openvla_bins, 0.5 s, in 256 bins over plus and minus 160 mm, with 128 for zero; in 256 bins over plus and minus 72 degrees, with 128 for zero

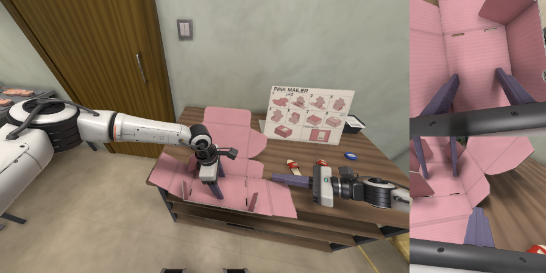R 284 163 547, -75 2 66, 53 -58 62, 0. L 64 192 540, 31 73 61, -17 67 -72, 82. Base. Head 0 43. Camera 1205, 0 -73 -68

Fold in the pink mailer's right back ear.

103 105 165 128 128 128 0 128 128 128 128 128 128 163 128 128 128 128 128
